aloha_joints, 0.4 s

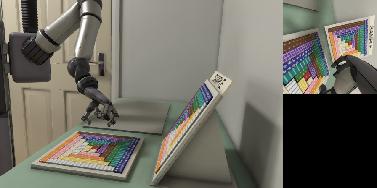R joints 137 19 -67 129 -30 35 12, 199 -557 82, -31 -38 -87, 78 -63 0, 32, tips 13 9 92, 13 71 93, 5 36 61, -8 34 55. Torso joints 720. Base. Camera 18 -1165 302, 46 87 -19, 89 -46 3
[2.390, 0.326, -1.171, 2.244, -0.532, 0.614, 0.208, 0.40, 0.013, 0.009, 0.092, 0.013, 0.071, 0.093, 0.005, 0.036, 0.061, -0.008, 0.034, 0.055, 0.720, 0.000, 0.000, 0.000]

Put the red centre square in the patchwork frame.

[2.637, 0.145, -1.042, 2.324, -0.620, 0.366, 0.360, 0.41, 0.013, 0.009, 0.092, 0.013, 0.072, 0.093, 0.005, 0.036, 0.062, -0.008, 0.034, 0.055, 0.720, 0.000, 0.000, 0.000]
